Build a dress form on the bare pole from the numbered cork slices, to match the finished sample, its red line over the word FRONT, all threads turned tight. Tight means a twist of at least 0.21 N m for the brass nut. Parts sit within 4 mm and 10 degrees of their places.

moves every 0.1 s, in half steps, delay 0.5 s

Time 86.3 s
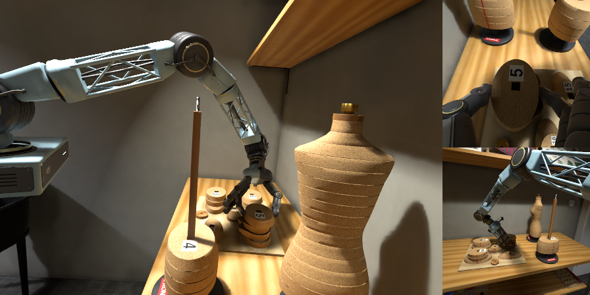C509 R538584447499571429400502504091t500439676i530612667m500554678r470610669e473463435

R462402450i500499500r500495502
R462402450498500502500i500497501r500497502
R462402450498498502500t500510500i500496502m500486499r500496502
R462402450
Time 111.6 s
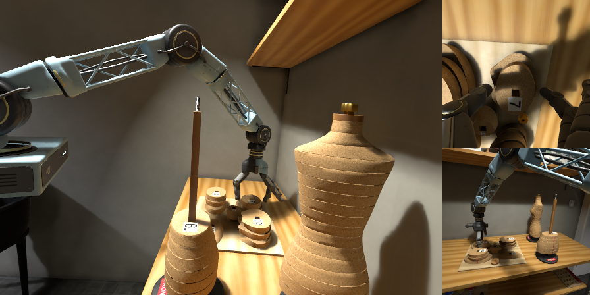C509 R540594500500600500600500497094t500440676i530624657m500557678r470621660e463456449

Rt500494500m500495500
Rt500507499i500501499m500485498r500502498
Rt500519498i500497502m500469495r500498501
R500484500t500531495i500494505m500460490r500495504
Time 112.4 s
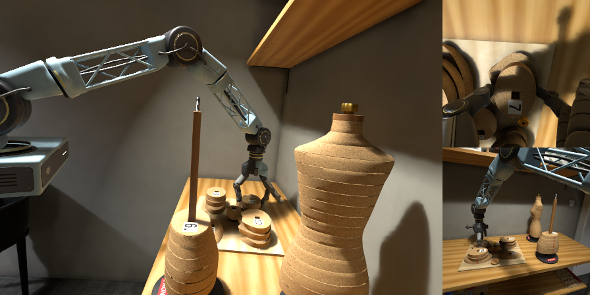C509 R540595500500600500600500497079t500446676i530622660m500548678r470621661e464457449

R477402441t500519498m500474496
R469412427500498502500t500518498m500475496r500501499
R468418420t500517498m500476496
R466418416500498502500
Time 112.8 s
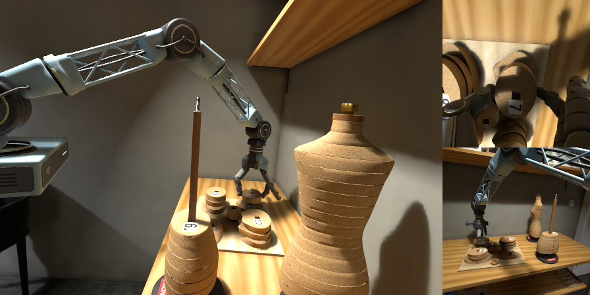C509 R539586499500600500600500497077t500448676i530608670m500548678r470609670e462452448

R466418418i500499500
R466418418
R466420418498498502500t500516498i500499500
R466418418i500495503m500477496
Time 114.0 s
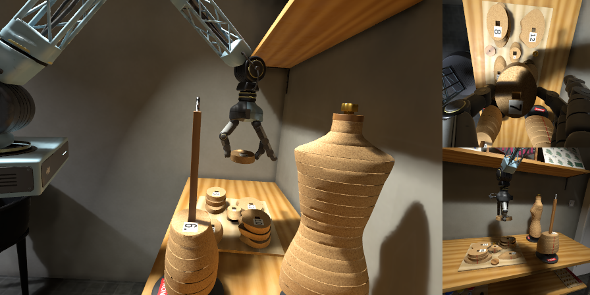C509 R520534453501600501600499500077t500448676i530601674m500549678r470603673e432405416

R468418418500498502500
R466420416498498502500
R466420416498498502500
R466422414
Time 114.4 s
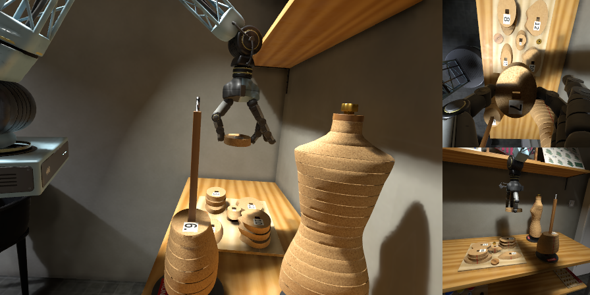C509 R513518437501600500600499501077t500448676i530599675m500549678r470603673e418396406

R464428410500498502500
R462440404
R461452400
R459464396498498502500
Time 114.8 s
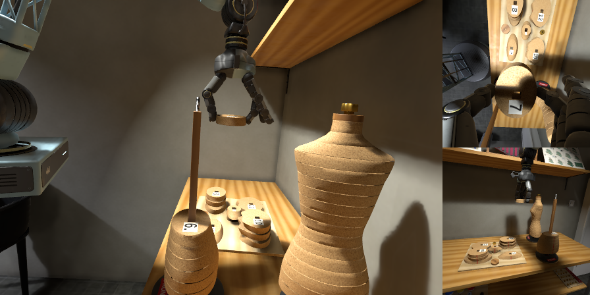C509 R506502420501600500600499503077t500448676i530599675m500549678r470603673e403389399

R457474394
R458486402
R466496418
R478500447500498502500
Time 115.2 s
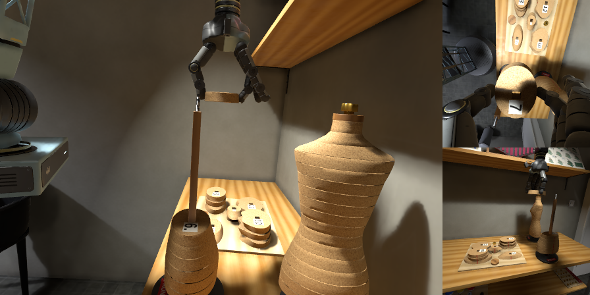C509 R499488402501600501600499504077t500448676i530599675m500549678r470603673e390386394

R491500476
hold
hold
hold
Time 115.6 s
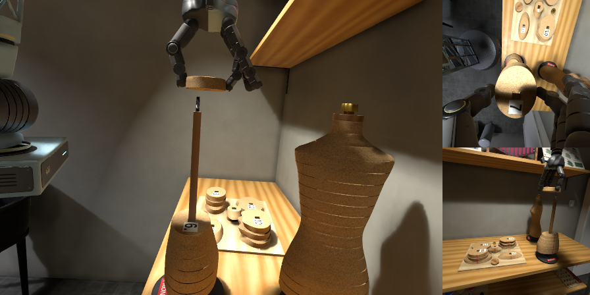C509 R490484381501600500600499505077t500448676i530599675m500549678r470603673e380384391

R498528500t500516499i500499500m500477497
R496554500t500514499m500479497
R496564500i500498500m500480498
R498554500498500500500t500513499i500497501m500481498
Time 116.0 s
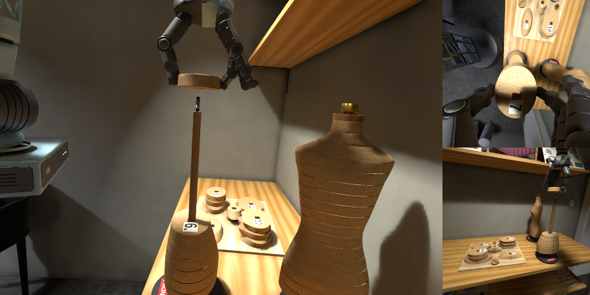C509 R488484376500600501600500506077t500448676i530599675m500549678r470603673e378384390

R498550500m500482498
R500552502494500500500t500512499
R500548504482500499500
R498540506470500497500
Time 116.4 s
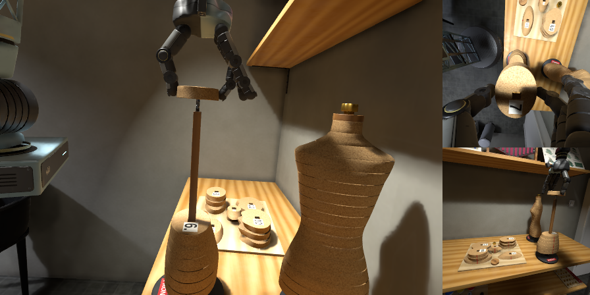C509 R488491376500600500600500506078t500448676i530597675m500549678r470603673e380384390

R498534508462498496500m500482498
R500534506458498496500
R500536508458500498500
R500536508458500498500
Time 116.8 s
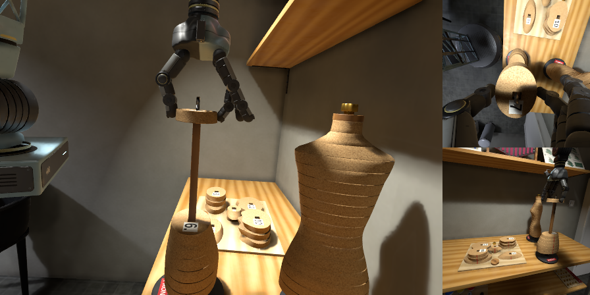C509 R488502376499600497600501505078t500448676i530595676m500549678r470603673e384385390

R500540506460500498500
R500550506462498496500
R500576504474498497500e567520521
R500600502
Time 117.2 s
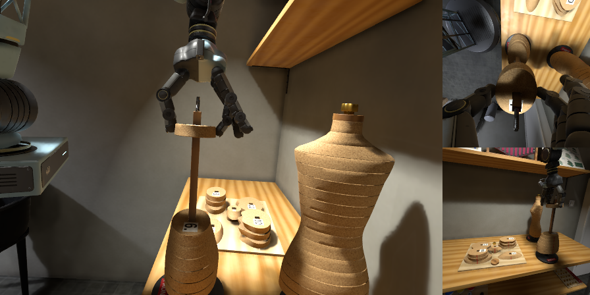C509 R488509377501596472600500506078t500448676i530595676m500549678r470603673e387385393

R500614498
R498612500500500500500
R496604500
R498594500
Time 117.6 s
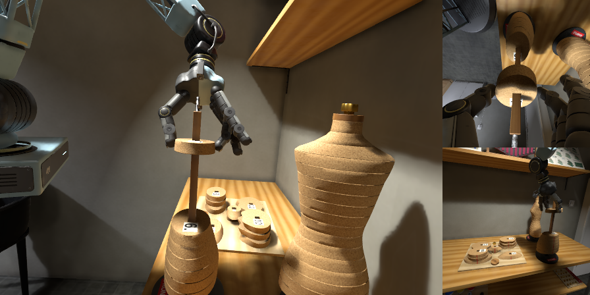C509 R488518378503585448600500506078t500448676i530595676m500549678r470603673e396387397

R498578500
R498560500t500508499m500487498r500504497
R500538500t500503500m500495500r500502499
R500520500t500499500m500500501r500501500
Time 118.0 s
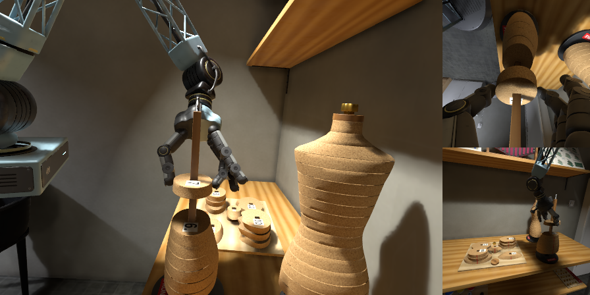C509 R488540378503584445600500505078t500448676i530595676m500550678r470603674e412393401

Rm500500501
Rt500499500m500501500
Rt500499500r500499500
Rt500497500i500505497m500502499r500504498
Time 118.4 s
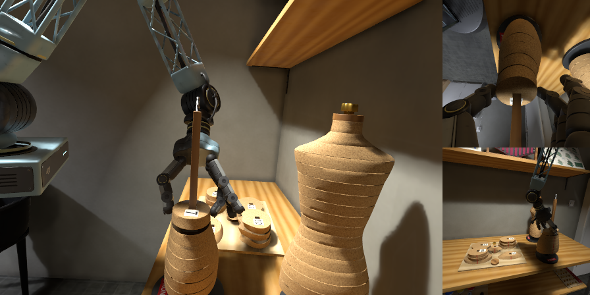C509 R488556378503584445600500505078t500448676i530595676m500550678r470602674e425399406

Rt500493500i500513493m500506499r500510493
Rt500490500i500520489m500508500r500515490
Rt500493500i500519488m500506500r500515489
R500496502i500514490r500512491
R499482514i500510492r500507494
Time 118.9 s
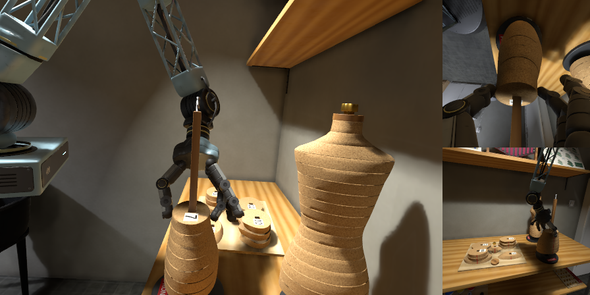C509 R488557378503584446600500506082t500446676i530595676m500552679r470602674e427401407

R499464530502500500500t500499500i500507494m500501500r500504496
R497458560508500500500t500498500m500503500r500504496
R494464586514498501500i500502498r500505496
R495476600520492503500t500498500
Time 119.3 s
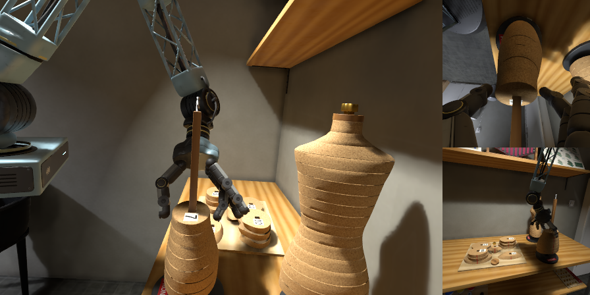C509 R488557378503584446600500506097t500438676i530613666m500559678r470616664e427401406

R497490600522482503500r500504496e476488491
R500500584520472505500r500501499
R501508566516466505500
R502510552514462505500
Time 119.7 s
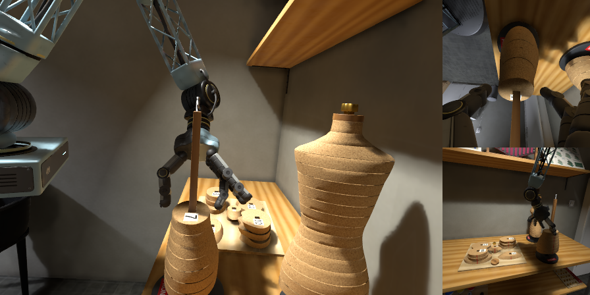C509 R487551384503585448600500506100t500437676i530623658m500561678r470620661e422398406

R504512544512462503500
R504512540512462503500
R504512542512462505500
R504512542512462507500
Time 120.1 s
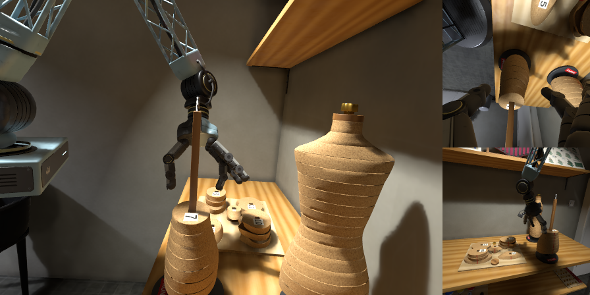C509 R487548404507591459598500517103t500436676i530624657m500562678r470625657e416395405

R506512542510462506500
R506512542510460506500
R506512542510462506500
R506512540510462506500
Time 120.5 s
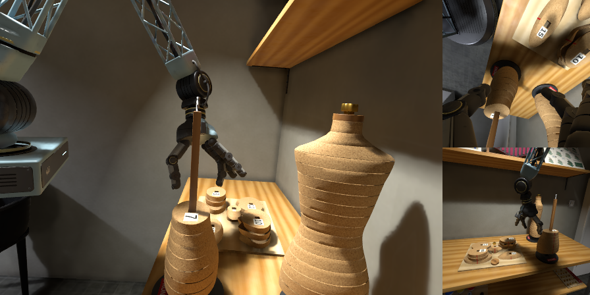C509 R488551414514594469590500543103t500436676i530624657m500562678r470625657e415394405

R506512542508462508500
R506512542508462508500
R506512542508462510500
R506512542508462510500
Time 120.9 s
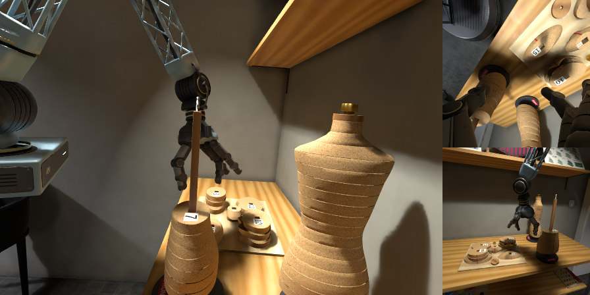C509 R489553423517596480575501566103t500436676i530624657m500562678r470625657e416395403

R508512542506462510500
R508510542506462510500
R508512542506462510500
R508512542503462512500
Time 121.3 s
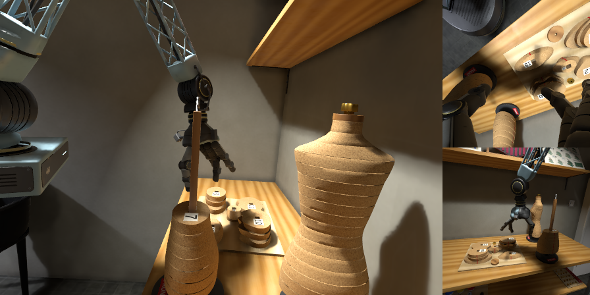C509 R490555432516598489554500584103t500436676i530624657m500562678r470625657e421397400

R508512544503462512500e551534476
R508512544501464514500
R508510542501464514500
R508512544501464514500
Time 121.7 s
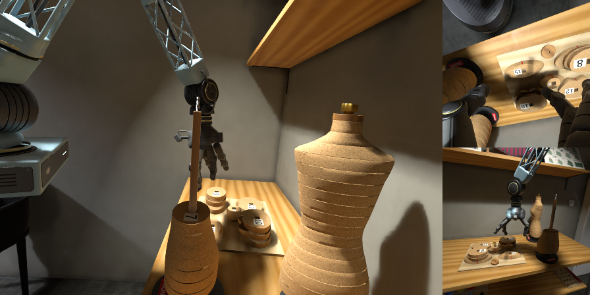C509 R491558440511599496530501596103t500436676i530624657m500562678r470625657e428400396

R508512544499462514500
R508512542497462514500
R508512544497464514500
R508512544495466514500
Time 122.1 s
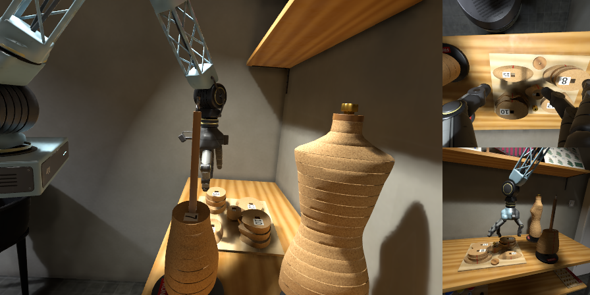C509 R493560449503600499503501600103t500436676i530624657m500562678r470625657e438407392

R508512544495464516500
R508512546493464516500
R508512544491464516500
R506510544489464514500
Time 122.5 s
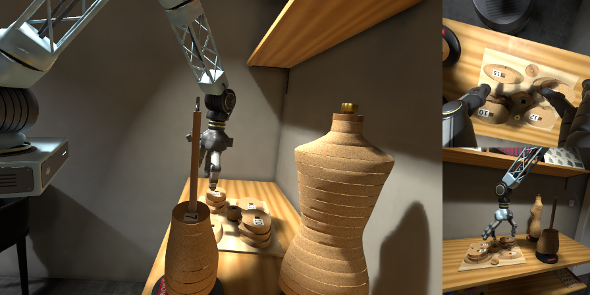C509 R494562458493600498476501597103t500436676i530624657m500562678r470625657e448415392

R506510544489464514500
R506512544487466513500
R506512544485466513500
R506512544485466513500e527560565
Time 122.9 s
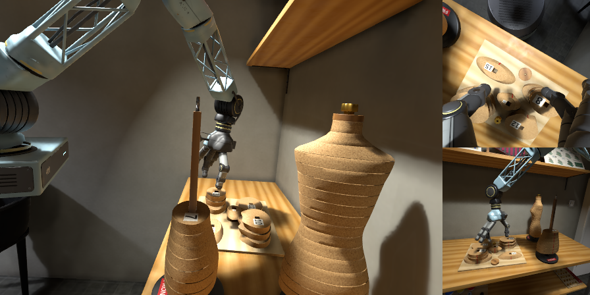C509 R496565467483598491452500588103t500436676i530624657m500562678r470625657e459425397

R506510544483466511500e523560569
R506512544483466511500e515556575
R504512546482466509500e506552582
R502512544482466509500
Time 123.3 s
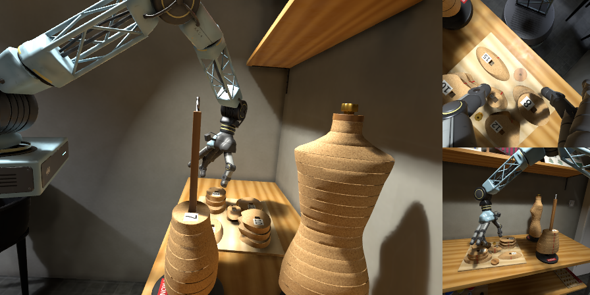C509 R497566476477595479432500573103t500436676i530624657m500562678r470625657e466436407

R502512544480466507500
R502512544480464507500
R502512546480464505500
R502510542480464503500
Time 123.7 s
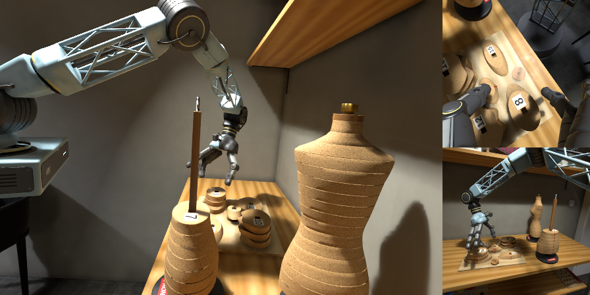C509 R498568484476590463416499554103t500436676i530624657m500562678r470625657e471448421

R502512540478466501500
R500518538480468499500
R500524534484474499500
R501516520490484500500
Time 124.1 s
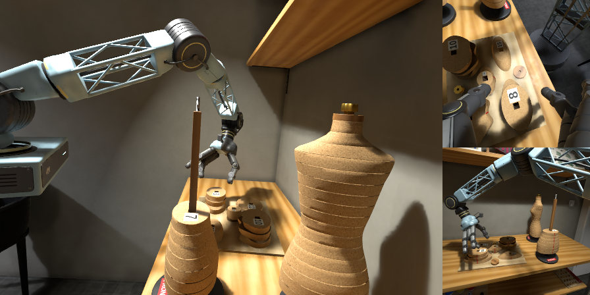C509 R499571493481582447406499533103t500436676i530624657m500562678r470625657e470459438

hold
hold
hold
hold
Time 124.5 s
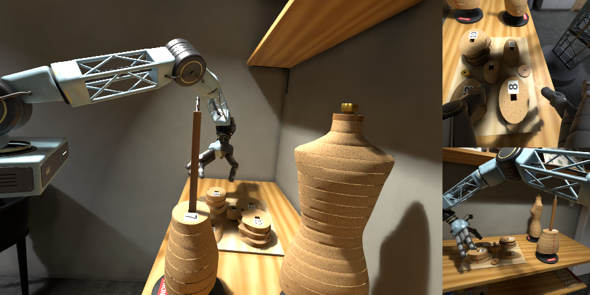C509 R499573501493574433400500510103t500436676i530624657m500562678r470625657e466468454

R500538498
R500572496t500502500m500499500e512548507
R500582498t500505500m500495500
R500558500t500506500m500494500
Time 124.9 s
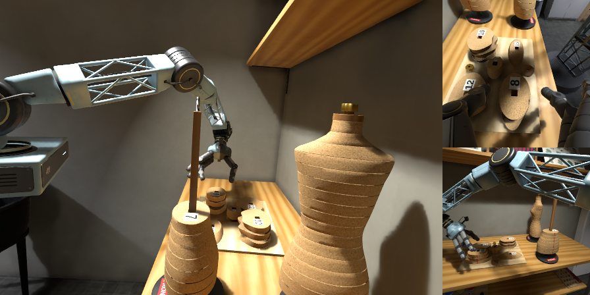C509 R500575504498570429400500503103t500436676i530624657m500562678r470625657e464472459

R498532500t500508500m500491500
R500518500t500509500m500490500
Rt500508500m500495500
R500500498t500506500m500495500
